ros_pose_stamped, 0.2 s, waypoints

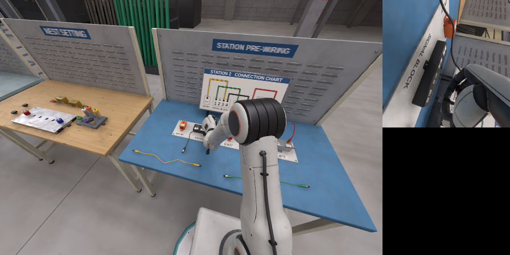R 736 184 81, 76 -48 -45, 55 84 3, 0, tips 25 51 154, 27 79 156, 9 64 89, -15 61 80, -31 60 72. Base. Camera 20 179 779, 67 19 -72, 27 -96 0
pose: {position: {x: 0.7364, y: 0.1844, z: 0.0808}, orientation: {x: 0.250, y: 0.814, z: -0.136, w: 0.506}}
gripper: {position: 0.0000}
thumb: {thumb_x: 0.0246, thumb_y: 0.0513, thumb_z: 0.1541}
index: {index_x: 0.0271, index_y: 0.0788, index_z: 0.1562}
middle: {middle_x: 0.0095, middle_y: 0.0639, middle_z: 0.0888}
ring: {ring_x: -0.0146, ring_y: 0.0606, ring_z: 0.0795}
little: {little_x: -0.0314, little_y: 0.0599, little_z: 0.0722}
base: {forward: 0.0000, left: 0.0000, turn_left: 0.000}

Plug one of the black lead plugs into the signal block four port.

pose: {position: {x: 0.7395, y: 0.1852, z: 0.0784}, orientation: {x: 0.248, y: 0.814, z: -0.132, w: 0.508}}
gripper: {position: 0.0012}
thumb: {thumb_x: 0.0272, thumb_y: 0.0663, thumb_z: 0.1471}
index: {index_x: 0.0286, index_y: 0.0648, index_z: 0.1487}
middle: {middle_x: 0.0094, middle_y: 0.0649, middle_z: 0.0873}
ring: {ring_x: -0.0146, ring_y: 0.0621, ring_z: 0.0780}
little: {little_x: -0.0314, little_y: 0.0604, little_z: 0.0707}
base: {forward: 0.0000, left: 0.0006, turn_left: 0.000}
